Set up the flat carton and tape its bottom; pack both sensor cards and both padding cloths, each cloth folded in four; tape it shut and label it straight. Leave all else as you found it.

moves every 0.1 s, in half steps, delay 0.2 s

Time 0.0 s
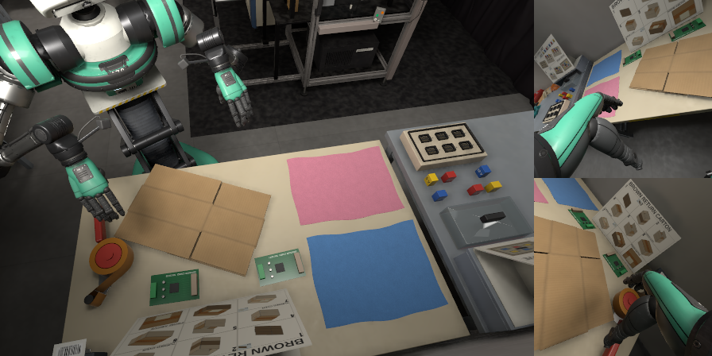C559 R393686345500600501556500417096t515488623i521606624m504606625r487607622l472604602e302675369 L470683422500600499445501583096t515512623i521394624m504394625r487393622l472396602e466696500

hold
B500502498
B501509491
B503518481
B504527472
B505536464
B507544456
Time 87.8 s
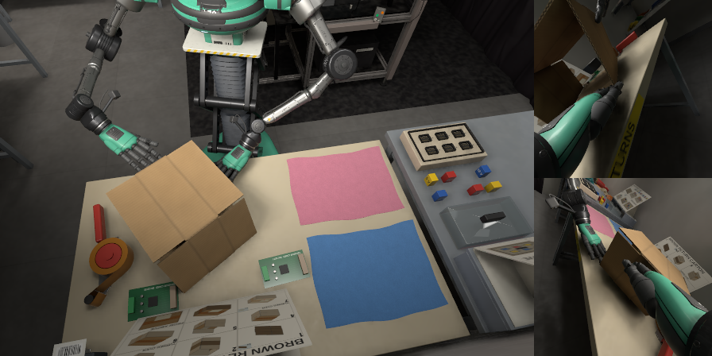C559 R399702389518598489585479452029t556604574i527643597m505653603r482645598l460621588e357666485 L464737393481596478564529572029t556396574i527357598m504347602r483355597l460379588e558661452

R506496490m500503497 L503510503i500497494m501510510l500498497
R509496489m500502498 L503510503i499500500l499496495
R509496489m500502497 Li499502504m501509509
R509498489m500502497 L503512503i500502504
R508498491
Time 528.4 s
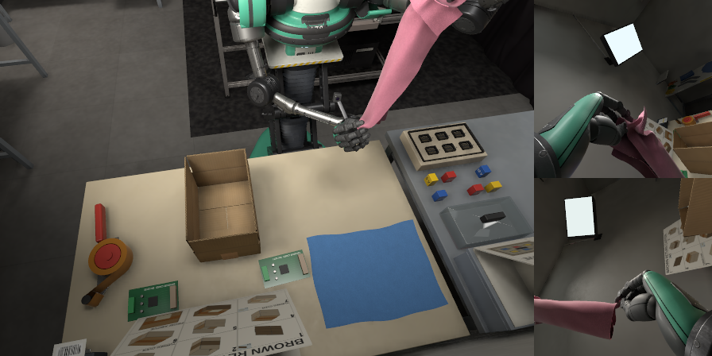C559 R559642372533418452418500443000t515556618i523553625m504551624r488549622l472551610e497689452 L570566381445574461561567542000t517452621i529444625m504445625r487449622l472447609e639614449

R466506484503484524500 L509526502499500502500
R463504484503482527500 L510526504
R464504487503482527500 L510528504
R465500488503482527500e421500508 L511526502500500503500
R467500490505482528500 L511528502
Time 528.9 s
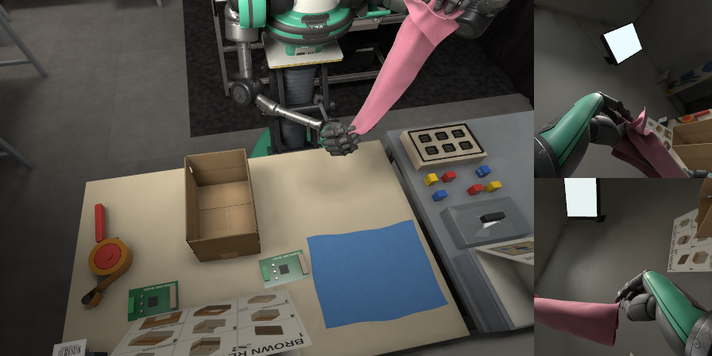C559 R552643369554428456427486433000t515556618i523553625m504552624r488549622l472551610e482691454 L572572381445573461560568542000t517452621i529444625m504445625r487449622l472447609e642619451

R465500491505482528500 L511528502
R464498490502482528500 L510526504499502502500
R463496491503482527500 L510526504
R464494493503484527500i496480490 L511528502499500502500
R466496494503484527500 L511530502499500502500
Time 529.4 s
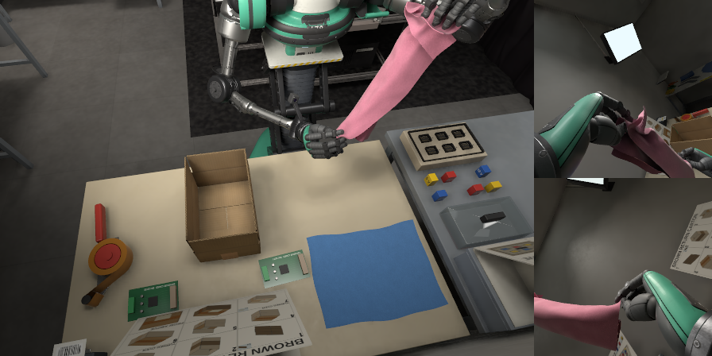C559 R544644367576445465445473421000t515556618i523553625m504552624r488549622l472551610e462689455 L575579382443572461559569541000t517452621i529444625m504445625r487449622l472447609e645625454

R464494493503482527500 L513528503499500502500
R464494493505482528500 L513528503499500502500
R465492491505482528500 L510528504
R470492492503482527500 L510526504499500502500
R473494492502484528500 L511524502
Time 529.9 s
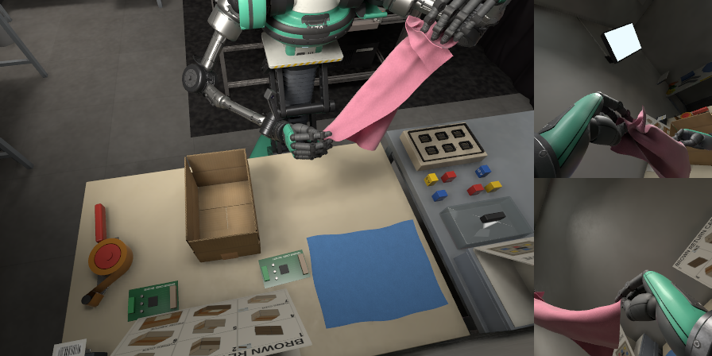C559 R536644366591467477465465413000t515556618i523554625m504552624r488549622l472551610e442679454 L578587382442571460558571540000t517452621i529444625m504445625r487449622l472447609e648631458

R474492493501490530500 L511526502500500503500e511514520
R476490495499496531500 L511526502
R477488499497500531500 L510526504499500502500
R479486497495502533500 L510524504
R481484497495502533500 L509522502499500502500
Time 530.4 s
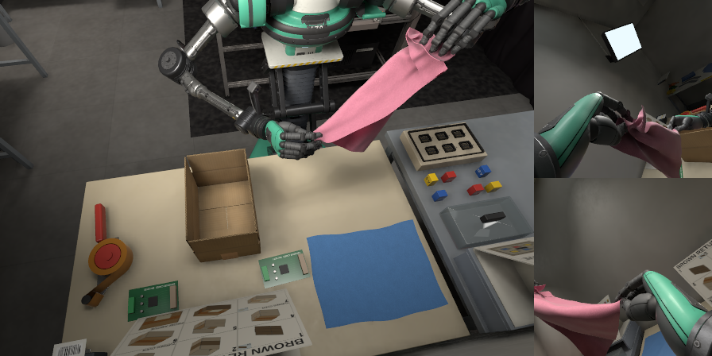C559 R529643364599492485484460410000t515557618i523554625m504553625r488549622l472551610e428663451 L581593383441570459557572540000t517452621i529444625m504445625r487449622l472447609e651635463

R481482497495502533500 L509522502
R483480498495502533500 L509524502499500502500
R486480498495502533500 L510524504
R490480499495502533500e494488498 L511524502499500502500
R490478499494502532500e495486496 L511524502
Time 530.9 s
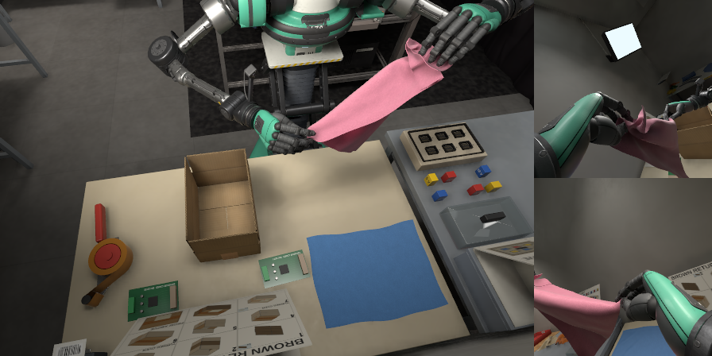C559 R524640363596521484495453412000t515557618i523554625m504554625r488549622l472551610e422655452 L583599383440568458556573539000t517452621i529444625m504445625r487449622l472447609e652640467

R491480498497502531500 L509524502500502503500
R493480499497502531500 L509522502
R494480500495502533500 L509524502499500502500
R494478500495502533500 L510522504
R497478500495502533500 L510524504499500502500
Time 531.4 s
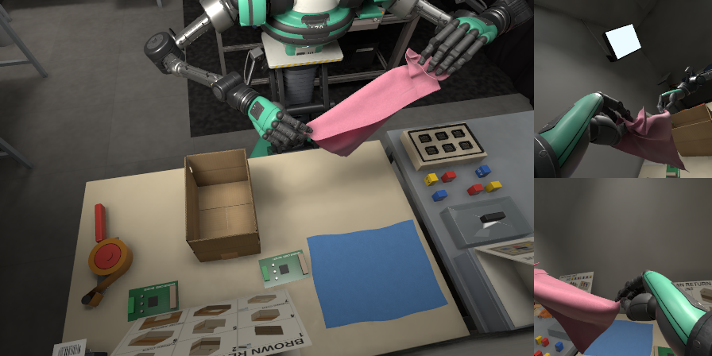C559 R522636363586547481508450414000t515557617i523554625m503554625r488549622l472551610e421650451 L585606383439567458555574538000t517452621i529444625m504445625r487449622l472447609e653644471

R497478500495502533500 L511524502
R499478502495502533500 L511524502499500502500
R499476502497502531500 L509522502
R500478500496502529500 L509522502499500502500
R500480500496502526500 L509518502
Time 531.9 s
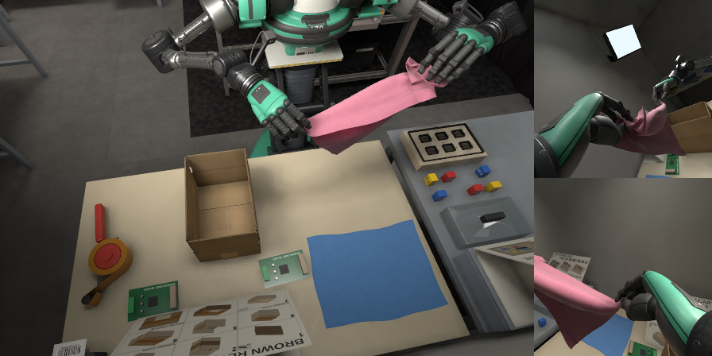C559 R521632363569569477521451415000t515557617i523554625m503554625r488549622l472551610e422645446 L588612384438566457554576537000t517452621i529444625m504444625r487449622l472447609e654647475

R500486500497502519500 L506514502e504502511
R502490501499500513500 L504508501t504471483m500511494e503498508
R500494500499500507500
hold
L500500500r500501500
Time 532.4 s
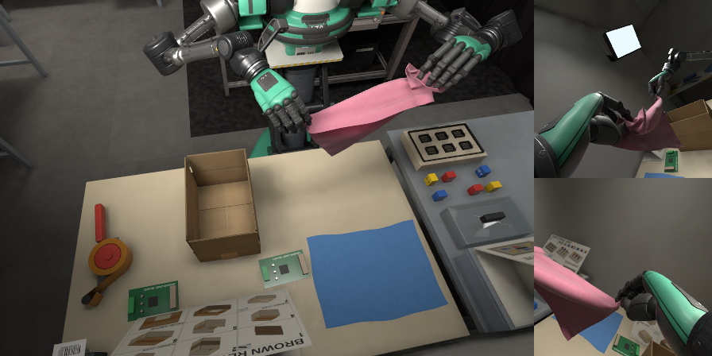C559 R520628363556579476529454416000t514557617i523554625m503554625r488549622l472551610e425642440 L590616384438565457553576537000t517451621i529444625m503444625r487449622l472447609e655649478

Li491519491
Lt504472482
hold
Li489518492
hold
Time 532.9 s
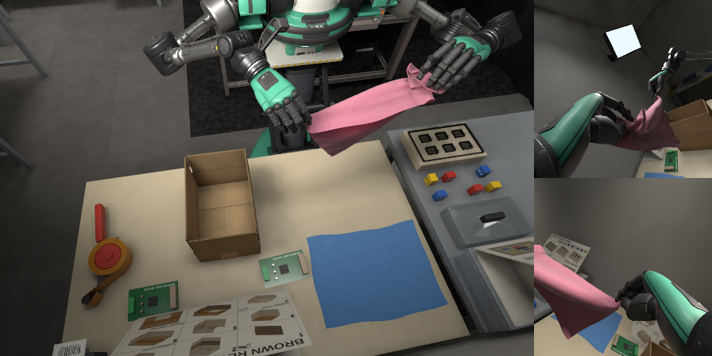C559 R520628363555580475529454416000t514557617i523554625m503554625r488549622l472551610e426642439 L590616384438565457553576537000t517451621i530445625m503444625r487449622l472447609e654649478

Li492520491
Li497524489
Lt507473483
hold
R500500500
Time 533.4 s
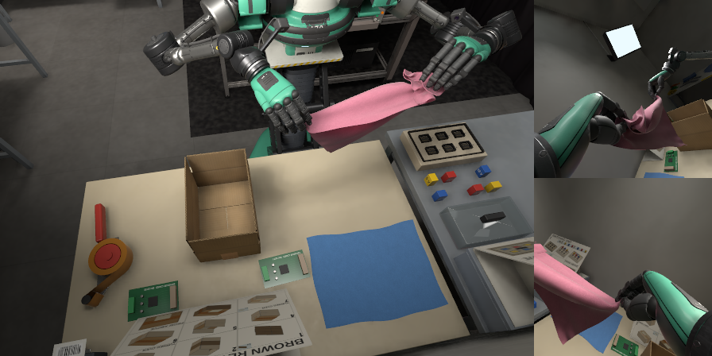C559 R520628363555580475529454416000t514557617i523554625m503554625r488549622l472551610e426642439 L590616384438565457553576537000t514450620i523441626m502443626r487449622l472447609e654649478

Li495523489
hold
hold
Li494522490
hold
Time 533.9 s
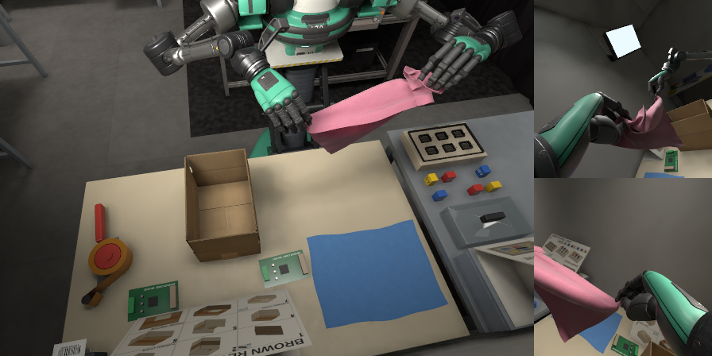C559 R520628363555580475529454416000t514557617i523554625m503554625r488549622l472551610e426642439 L590616384438565457553576537000t515450620i526442626m502443626r487449622l472447609e654649478

hold
Li499524489
hold
hold
hold
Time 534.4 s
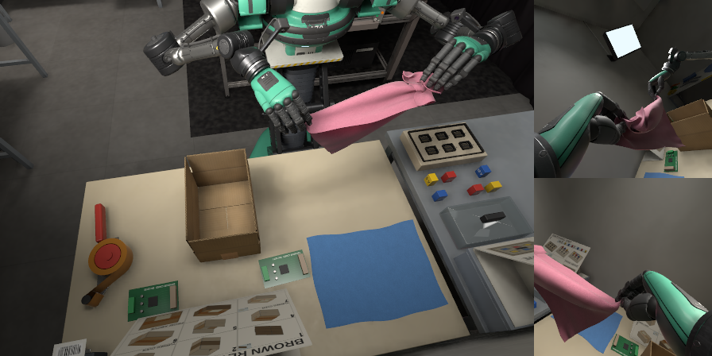C559 R520628363555580475529454416000t514557617i523554625m503554625r488549622l472551610e426642439 L590616384437565457553576537000t513449620i522441626m502442626r487449622l472447609e654649478

R502488501499502504500 L502510501499500502500
R506476502498504509500 L503524500497500503500
R511462502498506511500 L506536500498500506500
R514454502498508514500 L507544498498500506500
R517450502497508516500 L504546498496500505500
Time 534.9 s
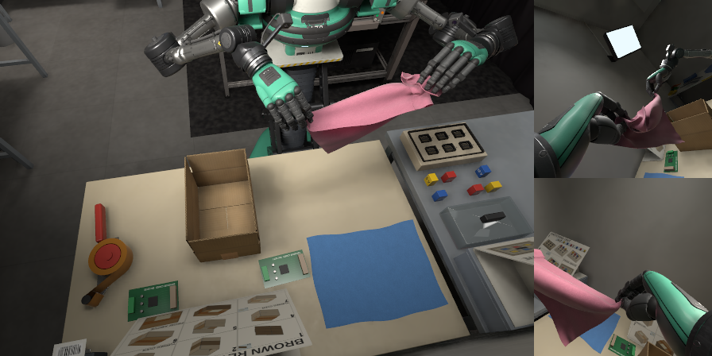C559 R521625363552581473529454416000t514557617i523554625m503554625r488549622l472551610e427642437 L590619384437563456552577536000t514449620i523441626m502442626r487449622l472447609e654651479

R519450503496508517500 L501546498496500505500
R519450503497510516500 L501544498496500505500
R517450504497510516500 L501542498496500505500
R517450504497510516500 L498538499496500505500e491524513
R519452506498510517500 L496536499496500507500e490524512
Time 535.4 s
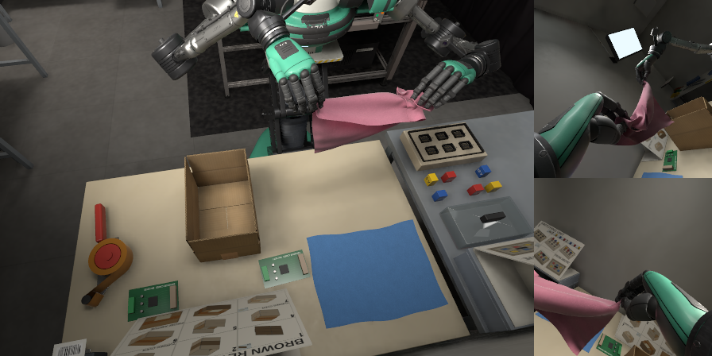C559 R525613363538587468529456415000t514558617i523554625m504554625r488549622l472551610e436635427 L591631383434559454548581533000t514449620i523441626m502442626r487449622l472447609e652659484

R520452504500510516500 L486536498496500507500
R521450503501510514500 L477534496495500506500
R520452504501512514500 L467532495495500506500
R520454504499512513500 L461530493495500506500
R520456504499510513500 L458528493496500507500
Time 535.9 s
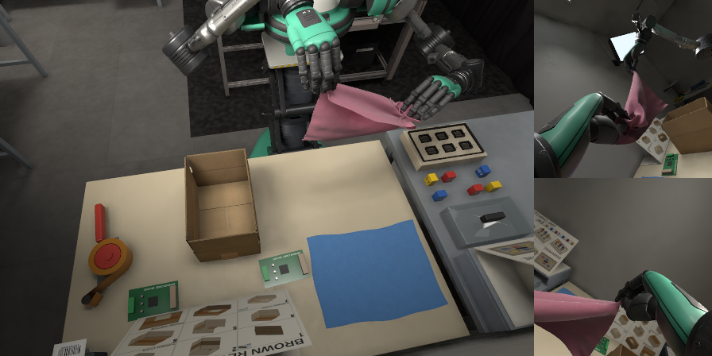C559 R530601364522591465527460413000t514558617i523555625m504554625r488549622l472551610e448624418 L587640382430553451543585530000t514449620i524441626m502442626r487449622l472447609e648666486

R517462504499510513500 L460524494495500506500
R513470503499508510500 L467516495
R509480502 L477510496497500503500
R504488501500502503500 L489504498
hold
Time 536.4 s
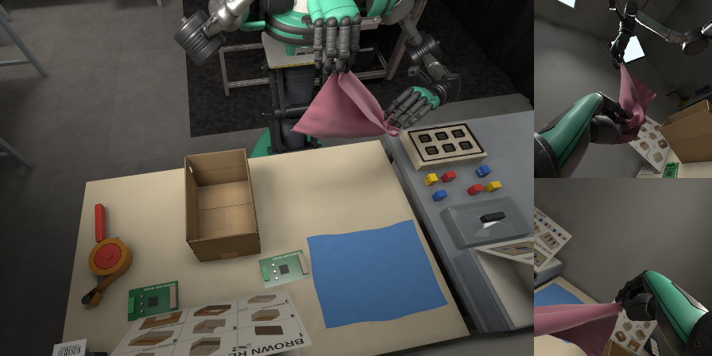C559 R534592364510593464524462410000t514558617i523555625m504554625r488549622l472551610e459613415 L577645381428547450539588527000t514449620i524441626m502442626r487449622l472447609e641674485

L500500500
hold
hold
hold
Lt506476485i496521490m502512494r500499500l500499500
Lt504493496i497509496m502502497r500491501l498492501
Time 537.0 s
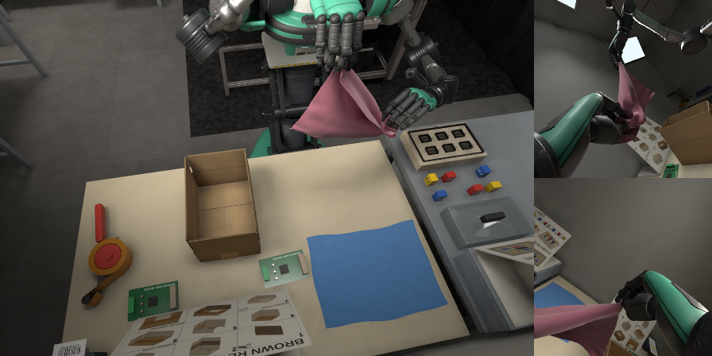C559 R534591364509593464524463410000t514558617i523555625m504554625r488549622l472551610e460612415 L576646380427546450538589526000t514449620i524441626m502442626r487449622l472447609e640675484

Lt502519503i498492499m502489499r500482501l499481501
Lt502533505i500484500m502487499r500479500l500481500
Lt502534504i499483500m501484500r501487499l501487499
Lt501520501i500489500m500490500r500491499l501491499
Lt500506500i500497500m500496500
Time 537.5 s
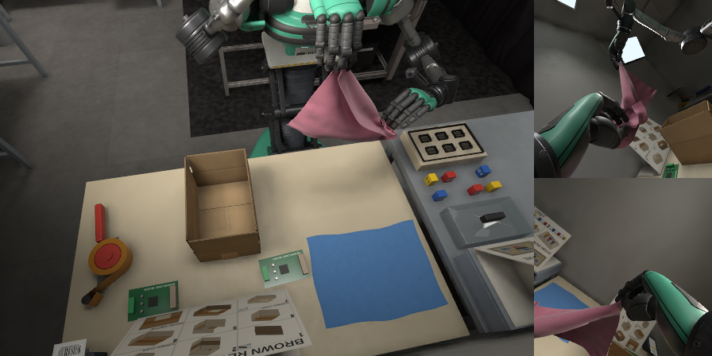C559 R534591364509593464524463410000t514558617i523555625m504554625r488549622l472551610e460612415 L577646380427547450538589526016t515464623i521434625m504433625r487433623l471431610e640675484

hold
Lt500499500i500501500
Lt500499500
hold
hold
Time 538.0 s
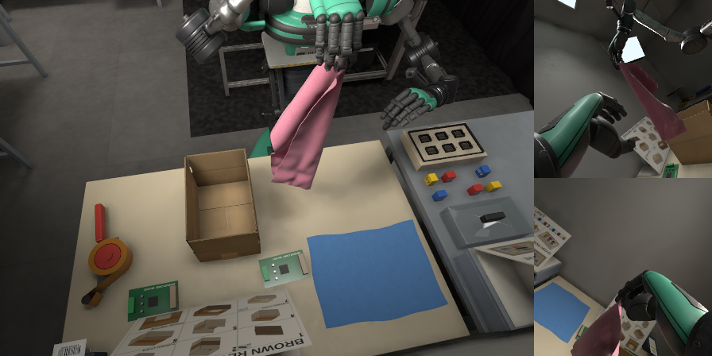C559 R534591364509593464524463410000t514558617i523555625m504554625r488549622l472551610e460612415 L577646380427547450538589526044t515483625i521424626m504424625r487424622l472422609e640675484

hold
hold
hold
L505500504505496504500
L511502509509494511500t500499500i500501500l500501500
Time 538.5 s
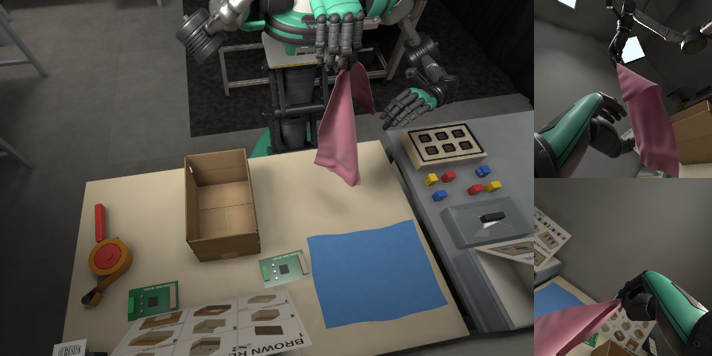C559 R534591364509593464524463410000t514558617i523555625m504554625r488549622l472551610e460612415 L577646380427547450538589526043t515482625i521424625m504424625r487424622l472422609e640675484

L517504514515492516500m500501500
R500500503 L521504518517490520500m500501500r500501500
L524504518519488521500t500499500m500501500e516494543
Re496496502 L522504517520488523500l500501500
L522504517521490521500t500495500i500503500m500501500r500501500
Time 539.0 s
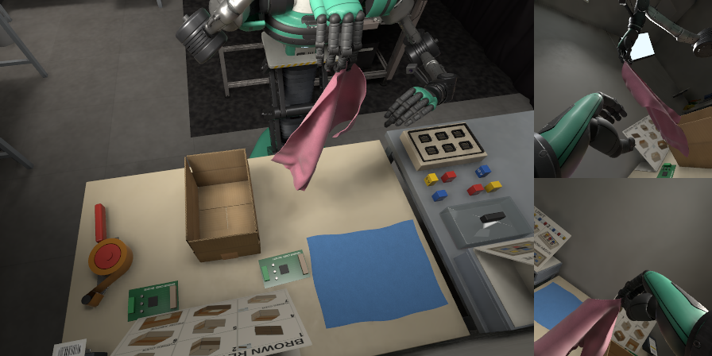C559 R534591365509593464524463410000t514558617i523555625m504554625r488549622l472551610e460612415 L580646383426544450528589537042t515482625i521425625m504425625r487424622l472423609e642675490

L524506518520490523500t500498500i500502500m500501500r500501500l500501500
L524506518519488521500t500495499i500503500m500502500
L521504518519488521500t500501500i501500500r500501500l500501500
L520504517518490519500i500499500
L517504514517492517500i500499500
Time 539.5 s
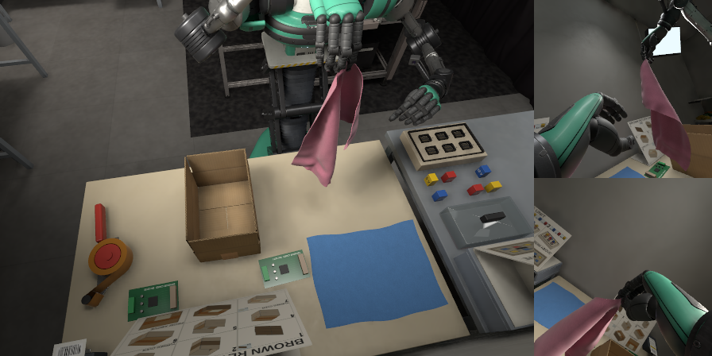C559 R534591365509593464524463410000t514558617i523555625m504554625r488549622l472551610e460611415 L586648387423538450506584555036t515478624i521428625m504426625r487426622l472424609e645673501

L513502509512494513500t500501500
L510502506508494509500
hold
L500500503502500501500
hold
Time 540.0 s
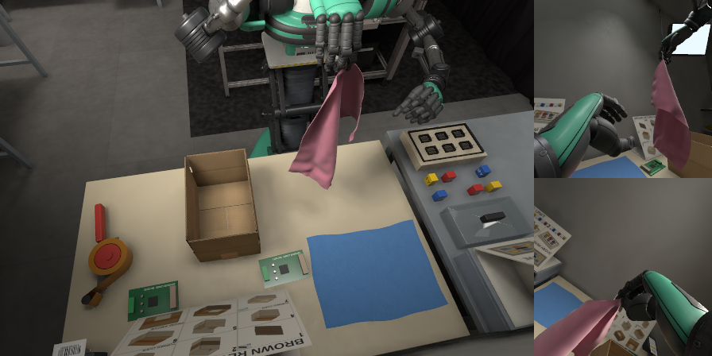C559 R534591365509593464524463410000t514558617i523555625m504554625r488549622l472551610e460611415 L590648390421534448490576565037t515479624i521427625m504428625r487426622l473424609e647670509

hold
hold
hold
hold
hold
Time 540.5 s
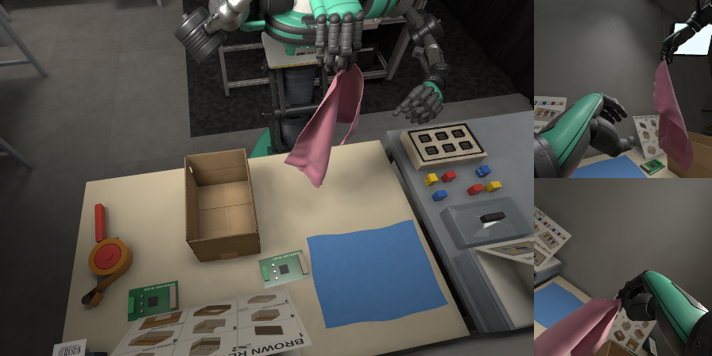C559 R534591365509593464524463410000t514558617i523555625m504554625r488549622l472551610e460611415 L590648391421534449490575565037t515479624i521427625m504428625r487426622l473425609e647669509

hold
hold
hold
hold
hold
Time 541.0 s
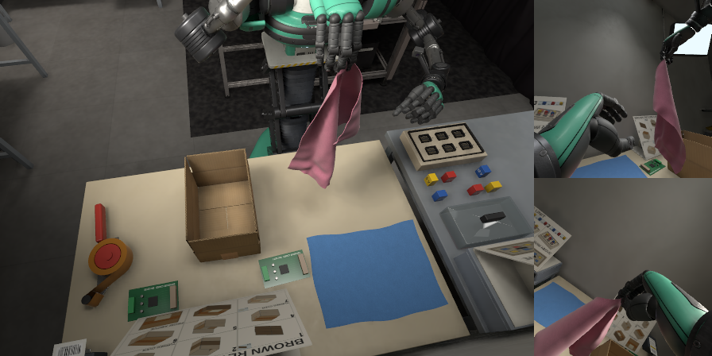C559 R534591365509593464524463410000t514558617i523555625m504554625r488549622l472551610e460611415 L590648391421534449490575565037t515479624i521427625m504428625r487426622l473425609e647669509

hold
hold
hold
hold
hold
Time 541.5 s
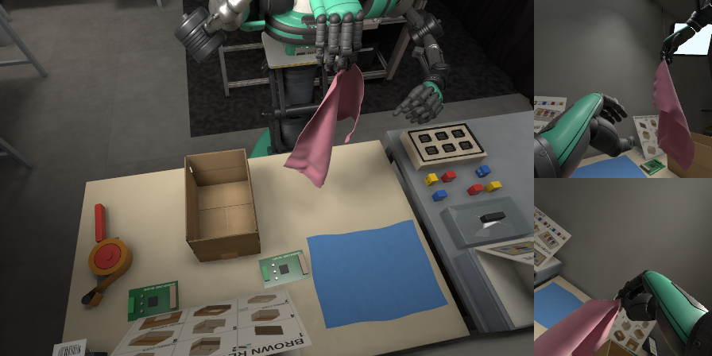C559 R534591365509593464524463410000t514558617i523555625m504554625r488549622l472551610e460611415 L590648391421534449490575565037t515479624i521427625m504428625r487426622l473425609e647669509

hold
hold
hold
hold
hold
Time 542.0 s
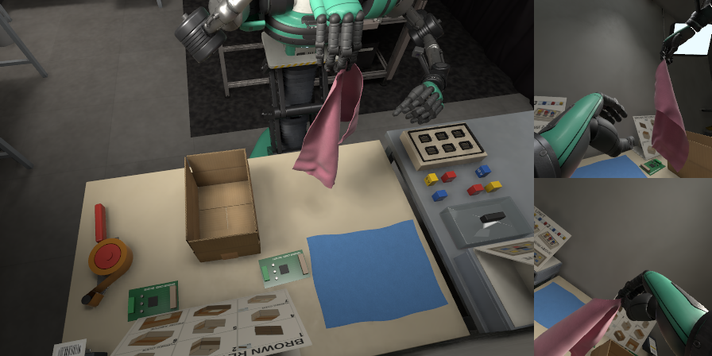C559 R534591365509593464524463410000t514558617i523555625m504554625r488549622l472551610e460611415 L590648391421534449490575565037t515479624i521427625m504428625r487426622l473425609e647669509

hold
hold
hold
hold
hold
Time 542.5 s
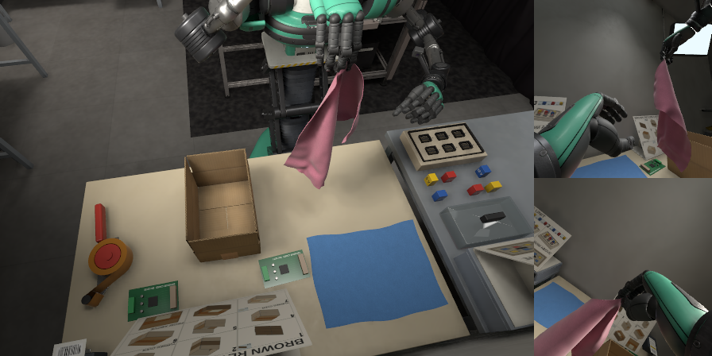C559 R534591365509593464524463410000t514558617i523555625m504554625r488549622l472551610e460611415 L590648391421534449490575565037t515479624i521427625m504428625r487426622l473425609e647669509

hold
hold
hold
hold
hold
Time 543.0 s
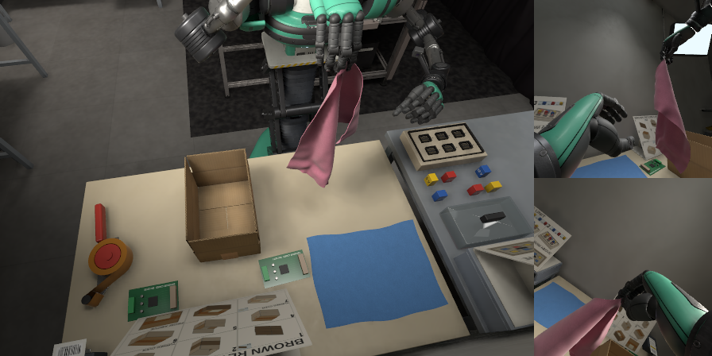C559 R534591365509593464524463410000t514558617i523555625m504554625r488549622l472551610e460611415 L590648391421534449490575565037t515479624i521427625m504428625r487426622l473425609e647669509

hold
hold
hold
hold
hold
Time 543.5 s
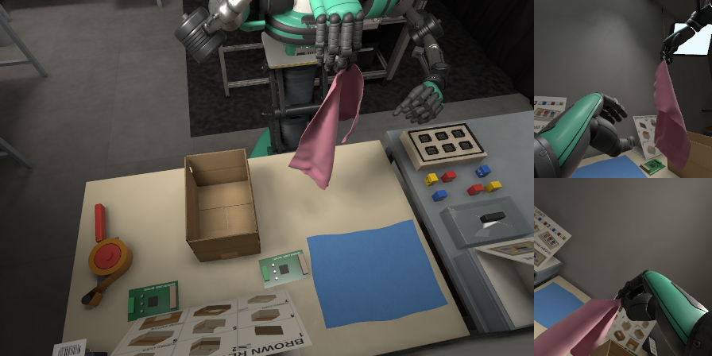C559 R534591365509593464524463410000t514558617i523555625m504554625r488549622l472551610e460611415 L590648391421534449490575565037t515479624i521427625m504428625r487426622l473425609e647669509

hold
hold
hold
hold
hold
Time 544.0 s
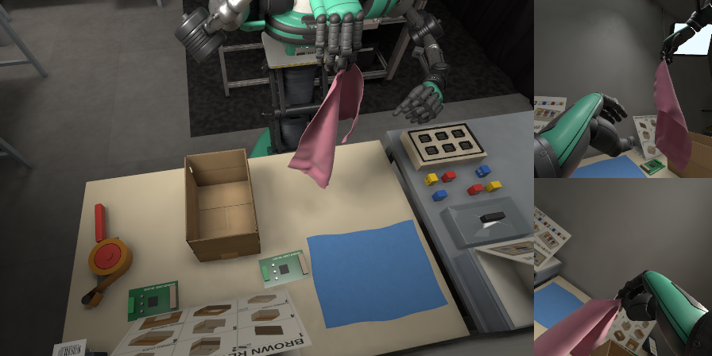C559 R534591365509593464524463410000t514558617i523555625m504554625r488549622l472551610e460611415 L590648391421534449490575565037t515479624i521427625m504428625r487426622l473425609e647669509

hold
hold
hold
hold
hold
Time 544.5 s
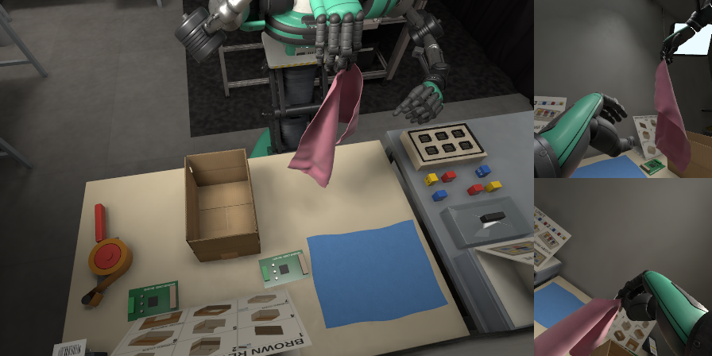C559 R534591365509593464524463410000t514558617i523555625m504554625r488549622l472551610e460611415 L590648391421534449490575565037t515479624i521427625m504428625r487426622l473425609e647669509

hold
hold
hold
hold
hold
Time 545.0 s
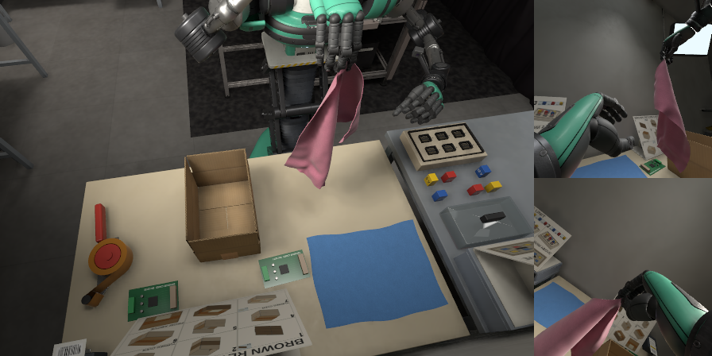C559 R534591365509593464524463410000t514558617i523555625m504554625r488549622l472551610e460611415 L590648391421534449490575565037t515479624i521427625m504428625r487426622l473425609e647669509

hold
hold
hold
hold
hold
